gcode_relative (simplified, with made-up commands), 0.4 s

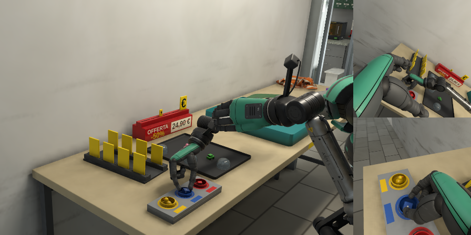R 626 -60 899, -8 52 -85, 99 16 0, 12, tips 15 27 125, 16 64 126, 7 44 72, -10 41 63, -22 39 57. L 512 88 1190, -13 -89 -43, -99 11 5, 96, tips 15 12 123, 21 -106 124, 4 -106 125, -13 -107 122, -28 -104 102. Base. Camera 748 994 1480, -8 -94 -32, -100 7 5

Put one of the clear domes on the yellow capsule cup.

T1 G91 G1 X0.0 Y0.0 Z0.0 A0.0 B0.0 C0.0 S40.0
T1 M100 (thumb) -0.1 -19.1 0.0
T1 M100 (index) -1.1 21.0 0.0
T1 M100 (middle) 0.0 0.1 1.6
T1 M100 (ring) 0.1 -0.1 1.4
T1 M100 (little) -0.4 0.0 1.2
